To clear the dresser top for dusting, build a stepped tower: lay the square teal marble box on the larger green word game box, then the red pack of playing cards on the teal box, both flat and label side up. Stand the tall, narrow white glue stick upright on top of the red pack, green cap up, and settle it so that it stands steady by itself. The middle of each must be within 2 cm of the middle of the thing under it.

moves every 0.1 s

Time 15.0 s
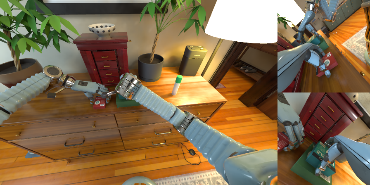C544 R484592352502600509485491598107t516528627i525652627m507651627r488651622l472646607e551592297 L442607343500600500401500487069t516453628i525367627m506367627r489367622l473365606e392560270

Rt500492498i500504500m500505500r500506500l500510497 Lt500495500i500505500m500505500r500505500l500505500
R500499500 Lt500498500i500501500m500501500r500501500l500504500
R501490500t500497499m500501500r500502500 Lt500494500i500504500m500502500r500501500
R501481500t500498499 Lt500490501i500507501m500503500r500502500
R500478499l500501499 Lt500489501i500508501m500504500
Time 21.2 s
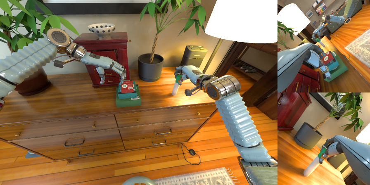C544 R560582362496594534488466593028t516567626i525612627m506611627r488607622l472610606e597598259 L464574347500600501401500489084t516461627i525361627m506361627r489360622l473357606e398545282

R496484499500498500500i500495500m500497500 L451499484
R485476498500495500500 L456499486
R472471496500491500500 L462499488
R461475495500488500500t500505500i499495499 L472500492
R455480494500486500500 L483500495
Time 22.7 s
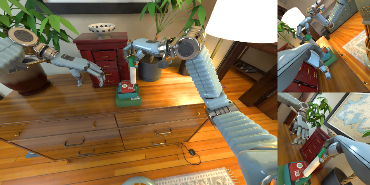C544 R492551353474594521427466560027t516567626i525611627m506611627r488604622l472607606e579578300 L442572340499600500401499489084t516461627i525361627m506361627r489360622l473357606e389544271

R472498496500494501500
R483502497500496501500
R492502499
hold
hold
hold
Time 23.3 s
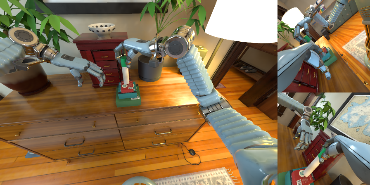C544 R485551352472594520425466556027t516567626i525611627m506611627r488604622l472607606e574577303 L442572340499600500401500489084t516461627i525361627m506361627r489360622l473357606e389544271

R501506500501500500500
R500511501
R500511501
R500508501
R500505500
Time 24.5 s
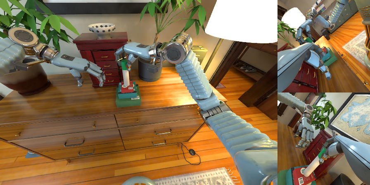C544 R485555353472594521425465556030t516566627i525613628m506612628r488605622l472608606e574580301 L442572340500600500401500489084t516461627i525361627m506361627r489360622l473357606e389544271

Rt500490501i500511500m500511500r500517500l500516500
Rt500489501i500510500m500511500r500514501l500516500
Rt500493501i500505500m500506500r500511500
hold
R500496499
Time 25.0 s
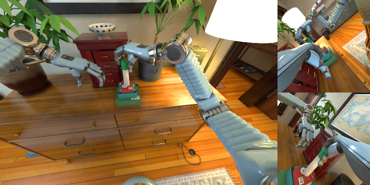C544 R485556353473594521425466556051t516556628i525623628m506623628r488622623l472625607e574580301 L442572340500600500401500489084t516461627i525361627m506361627r489360622l473357606e389544271

R500489499
R503478498
R508467495e498476514
R516464487e504476510
R527472478e515481502
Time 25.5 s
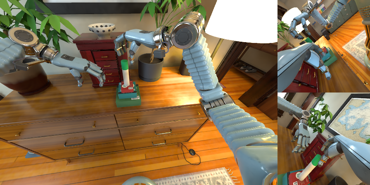C544 R488544351472594521425465556050t516555628i525623628m506623628r488623622l472625607e575572305 L442572340500600500401500489084t516461627i525361627m506361627r489360622l473357606e389544270

R533482474e522489495
R533492475e523495491
R526497479500500499500e518497492
R517500486e512498494
R509501492e507497497
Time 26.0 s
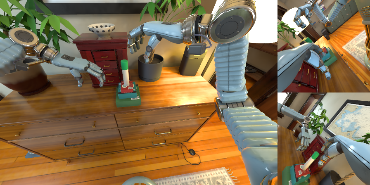C544 R504536339473594522425465556050t516555628i525623628m506623628r488623622l472625607e585570301 L442573340500600500401500489084t516461627i525361627m506361627r489360622l473357606e389544271

R504502497 L500501500
hold
R500501500
hold
hold
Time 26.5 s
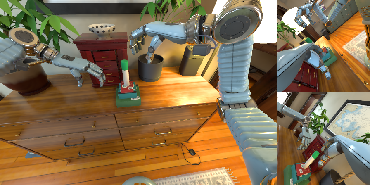C544 R505536338473594521424466556050t516555628i525623628m506623628r488623622l472625607e586570300 L442573340499600500401500489084t516461627i525361627m506361627r489360622l473357606e389544271

hold
hold
hold
hold
hold
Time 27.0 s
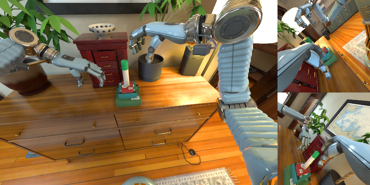C544 R505536338473594521424466556050t516555628i525623628m506623628r488623622l472625607e586570300 L442573340500600500401500489084t516461627i525361627m506361627r489360622l473357606e389544271

done
